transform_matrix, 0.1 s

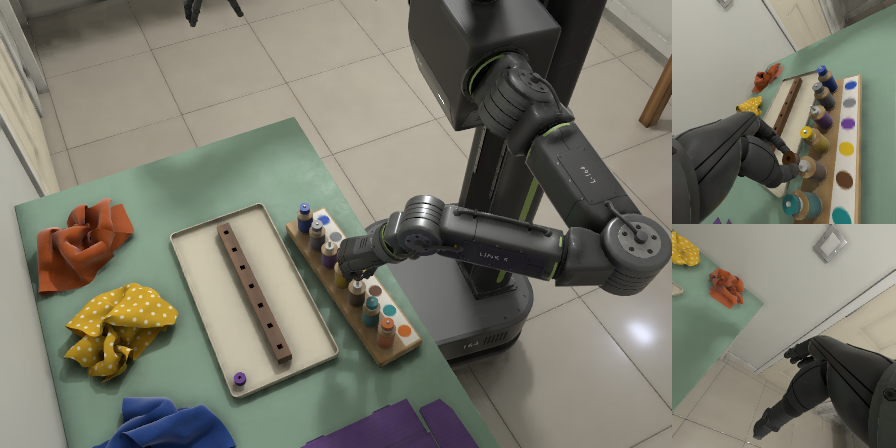R 494 -281 248, 0 0 -100, 100 0 0, 81, tips 13 -10 103, 18 89 104, 3 90 105, -11 90 102, -24 88 86. L 378 326 121, 0 0 -100, -87 50 0, 7, tips 13 -25 104, 13 -52 105, 6 -38 52, -9 -36 47, -18 -35 42. Base. Camera 594 910 1065, -18 -58 -79, -96 29 0
right matrix: 0.000 1.000 -0.002 0.494 1.000 0.000 0.000 -0.281 0.000 -0.002 -1.000 0.248; gripper: 0.081; thumb: 0.013 -0.010 0.103; index: 0.018 0.089 0.104; middle: 0.003 0.090 0.105; ring: -0.011 0.090 0.102; little: -0.024 0.088 0.086
left matrix: -0.496 -0.868 -0.004 0.378 -0.868 0.496 0.002 0.326 0.000 0.004 -1.000 0.121; gripper: 0.007; thumb: 0.013 -0.025 0.104; index: 0.013 -0.052 0.105; middle: 0.006 -0.038 0.052; ring: -0.009 -0.036 0.047; little: -0.018 -0.035 0.042
base: 0.000 0.000 0.000

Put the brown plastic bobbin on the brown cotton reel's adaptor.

right matrix: 0.000 1.000 -0.001 0.494 1.000 0.000 0.000 -0.281 0.000 -0.001 -1.000 0.248
left matrix: -0.496 -0.868 -0.004 0.379 -0.868 0.496 0.002 0.326 0.000 0.004 -1.000 0.118; gripper: 0.000; thumb: 0.015 -0.039 0.100; index: 0.015 -0.038 0.100; ring: -0.009 -0.036 0.046
